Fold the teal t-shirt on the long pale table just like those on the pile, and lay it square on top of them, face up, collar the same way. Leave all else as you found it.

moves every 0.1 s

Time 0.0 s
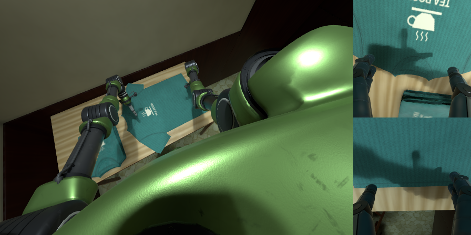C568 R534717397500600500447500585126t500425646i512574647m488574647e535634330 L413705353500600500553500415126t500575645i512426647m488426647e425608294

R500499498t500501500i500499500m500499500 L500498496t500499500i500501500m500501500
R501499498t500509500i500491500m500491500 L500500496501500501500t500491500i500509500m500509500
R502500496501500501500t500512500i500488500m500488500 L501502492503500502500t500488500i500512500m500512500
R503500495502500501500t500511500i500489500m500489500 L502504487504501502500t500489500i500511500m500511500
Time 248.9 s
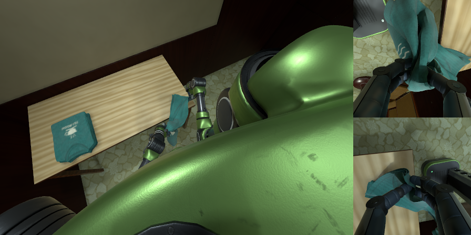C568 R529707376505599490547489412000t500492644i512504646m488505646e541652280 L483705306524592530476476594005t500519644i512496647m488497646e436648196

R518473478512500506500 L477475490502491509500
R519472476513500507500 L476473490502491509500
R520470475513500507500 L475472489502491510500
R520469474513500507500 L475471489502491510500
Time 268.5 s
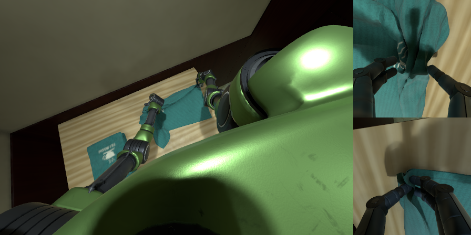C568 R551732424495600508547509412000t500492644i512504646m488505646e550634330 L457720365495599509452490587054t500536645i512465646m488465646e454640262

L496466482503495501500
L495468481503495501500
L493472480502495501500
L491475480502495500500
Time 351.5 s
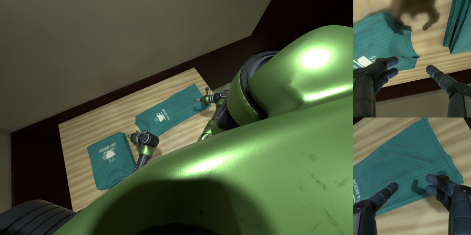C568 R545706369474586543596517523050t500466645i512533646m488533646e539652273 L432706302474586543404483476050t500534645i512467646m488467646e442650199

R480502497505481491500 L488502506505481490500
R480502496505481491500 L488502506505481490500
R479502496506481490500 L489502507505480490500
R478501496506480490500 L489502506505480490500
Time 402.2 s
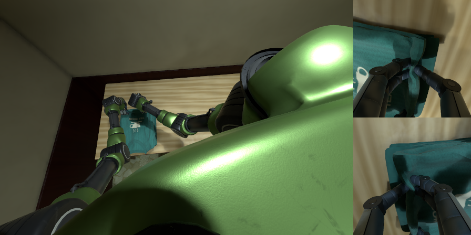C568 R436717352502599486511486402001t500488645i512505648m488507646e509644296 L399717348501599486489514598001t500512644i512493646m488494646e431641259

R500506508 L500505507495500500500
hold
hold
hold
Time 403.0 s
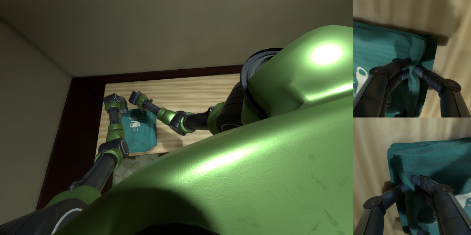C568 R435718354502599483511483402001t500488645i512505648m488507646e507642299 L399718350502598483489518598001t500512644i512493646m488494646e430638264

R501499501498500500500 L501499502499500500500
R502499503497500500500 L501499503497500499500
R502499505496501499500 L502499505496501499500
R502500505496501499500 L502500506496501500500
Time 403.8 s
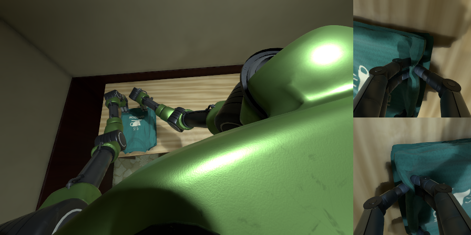C568 R436719356502597475510475404001t500488645i512505648m488507646e505640303 L399719353502597475490525596001t500511644i512493646m488494646e428632272

R502500502498501500500
hold
L501499500500500500500
hold
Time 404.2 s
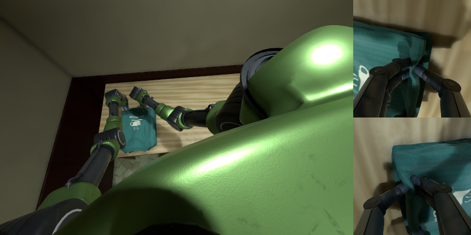C568 R436719357502596474509474404001t500488645i512505648m488507646e504640304 L399719353502597474491526596001t500511644i512493646m488494646e428631274

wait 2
Rt500515492i500486492m500489494 Lt500486494i500512494m500512494
R500499500t500502497i500501497m500502498 Lt500499498i500498498m500498498
Rt500485501i500520499m500519500 L500499500t500515501i500481500m500481500
Rt500478502i500521500m500524501 Lt500523501i500476500m500477500
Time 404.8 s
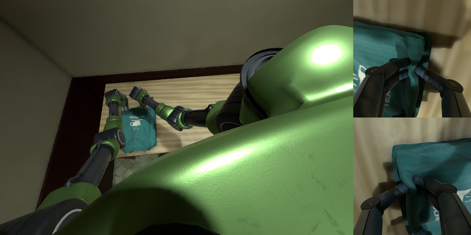C568 R436719357502596474509474404015t500482644i512513646m488515646e504639304 L399719354502597474491526596015t500518644i512485646m488486646e427631274

Rt500476502i500527500m500524501 Lt500523502i500475501m500475501
Rt500487501i500516500m500514500 Lt500513501i500486500m500485500
Rt500496500m500506500 Lt500504500i500494500m500493500
Ri500502500 Li500499500
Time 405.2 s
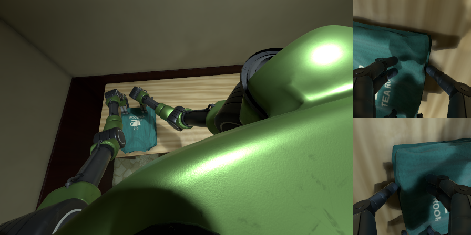C568 R436719357502596474509474404051t500465646i512533647m488533647e504639304 L399719354502597474491526596050t500534645i512467646m488467646e427630274

L501498499
R501499500
R501498501 L501497500
R500497502 L501497501
R500496502 L500496502
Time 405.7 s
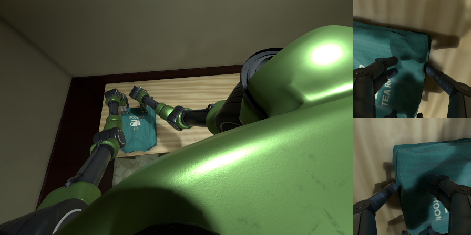C568 R436719358502596474509474404051t500465646i512533647m488534647e504639304 L399718354502597474491526596050t500534645i512467646m488467646e427630274

R500496502 L500496502
R500495502 L500495502
R500495502 L500494501
R501493502 L501493501
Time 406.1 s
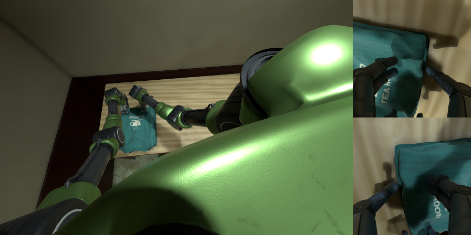C568 R436717358502596474509474404051t500465646i512533647m488534647e504639305 L399717355502597474491526596050t500534645i512467646m488467646e427629275

R501492501 L501491501
R501489501 L501489500
R501487500 L501486500
R501484500 L500484499
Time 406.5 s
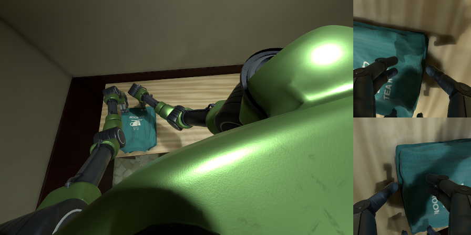C568 R436714359502597474509474404051t500465646i512533647m488534647e504639305 L399713356502597474491526596050t500534645i512467646m488467646e427630274

R501483500 L501483499
R501482500 L500482499
R501482499501500500500 L500482499501500500500
R502482498503500500500 L500482498502500500500
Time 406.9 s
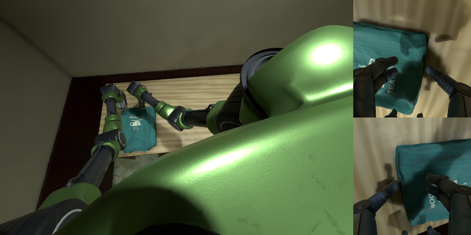C568 R436708359502597475509475404051t500465646i512533647m488534647e505640304 L399708356502597475491525596050t500534645i512467646m488467646e428632273

R503482498504500500500 L499482497504500500500
R504481497506500500500 L498480496505500500500
R504480496507500501500 L497479495507500501500
R506479495509500501500 L497479494509500501500
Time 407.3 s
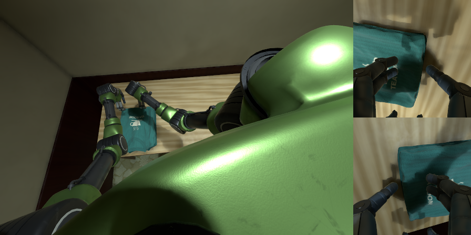C568 R437701359501598482509482402051t500465646i512533647m488534647e507642301 L398701355502598482491518598050t500534645i512467646m488467646e429635267

R507478495510500501500 L496479493510500501500
R508478495512500500500 L496478493511500501500
R507477495513500501500 L496477493512500501500
R506481495511500501500 L496480493511500501500
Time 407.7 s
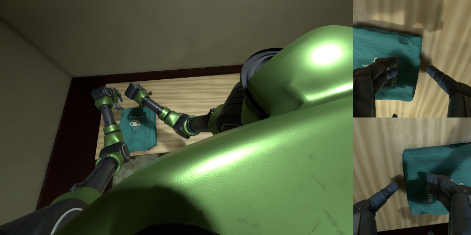C568 R439694358500600496509496401051t500465646i512533647m488534647e512645296 L396694353500600496490504599050t500534645i512467646m488467646e431641259

R504487497 L497487495
hold
L500498500501500500500
R501500500 L501500500
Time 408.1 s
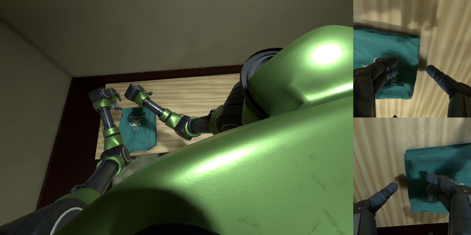C568 R440691358500600500509500400051t500465646i512533647m488534647e514646294 L395691353500600500490500600050t500534645i512467646m488467646e431642256

hold
R502499498t500497500i500504500m500503500 L501499498t500504500i500496500m500496500
R507499495501500500500t500489500i500512500m500511500 L497498493t500512500i500488500m500488500
R513499492t500480500i500520500m500520500 L492498486501500500500t500520500i500480500m500480500
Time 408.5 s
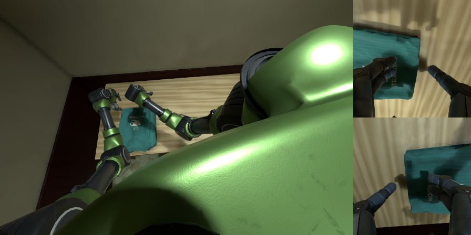C568 R441691357500600500509500400062t500460646i512539647m488539647e515646293 L395691352500600500490500600063t500541645i512461647m488460647e432643255

R520498490502500500500i500518500m500518500 L487497479502500500500t500517500i500482500
R524497488502501500500 L484496475t500511500m500489500
R528497486503501500500 L482496471502500501500
R530497484503501500500 L480496469502499501500
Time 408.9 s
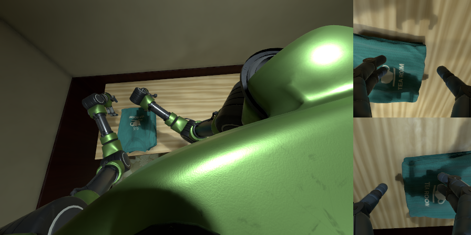C568 R449691353499600503508503400091t500445646i512554647m488554647e522649289 L389690343500600503490497599091t500555645i512446647m488447647e431645249

R532497483503501500500 L478496465503499501500
R534497482503501500500 L476494463503500500500
R537497481503501500500 L475495461503500500500
R538497480503501500500 L474495460503500500500
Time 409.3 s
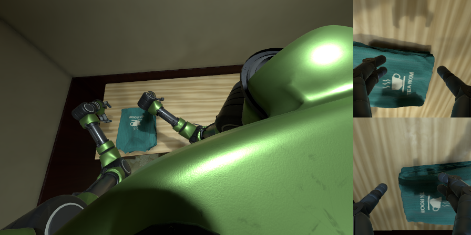C568 R461690347499600507507507400092t500445646i512554647m488554647e533651282 L380689331499600507490493599092t500555645i512446647m488446647e432648241

R539497479503502500500 L473494459503500501500
R540496479503502500500 L472494458503500501500
R540496479503501500500 L472494458503499501500
R539496479503501500500 L473495459503499500500
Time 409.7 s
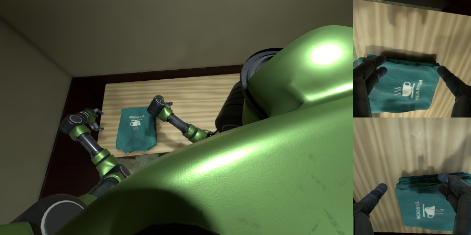C568 R474689340499599510505510401092t500445646i512554647m488554647e546652273 L370687317499599511489489599092t500555645i512446647m488446647e433650234

R538497480503501499500 L474495460
R537497481503501499500 L475495461502500500500
R535497482503501500500 L475495463503500501500
R534497483503501500500 L477496465
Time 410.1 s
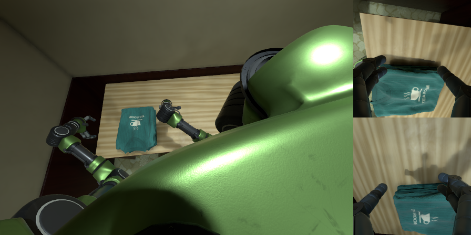C568 R487688334499599514504514401092t500445646i512554647m488554647e559650266 L361686304498599514489486598092t500555645i512446647m488446647e433650229

R531497484 L479495468502500501500
R528498485502501500500 L481495470502500500500
R525498487502501500500 L483496474502499500500
R521498489502501500500 L486497478
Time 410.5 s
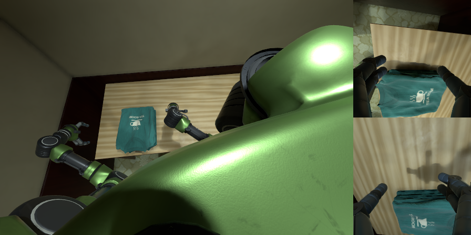C568 R496687330499599517503517401092t500445646i512554647m488554647e570646260 L354684294498599517489483598092t500555645i512446647m488446647e432650227

R514498492 L491498485
hold
R503500498
L500499499
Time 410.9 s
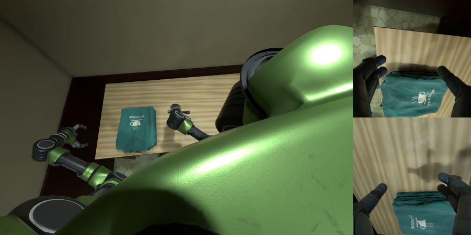C568 R498687328499598517503517402092t500445646i512554647m488554647e573644258 L353684291498599517488483598092t500555645i512446647m488446647e431650227

hold
hold
hold
hold
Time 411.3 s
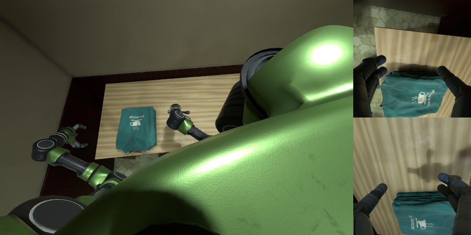C568 R498687328499598517503517402092t500445646i512554647m488554647e573644258 L353684291498599517488483598092t500555645i512446647m488446647e431650227

hold
R501500499
hold
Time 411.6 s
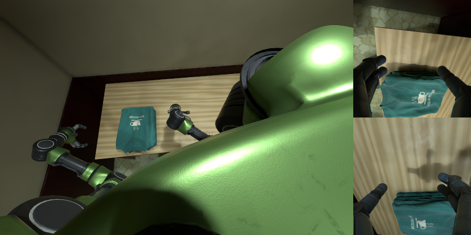C568 R498687328499598517503517402092t500445646i512554647m488554647e573644258 L353684291498599517488483598092t500555645i512446647m488446647e431650227

hold
hold
hold
hold
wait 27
done
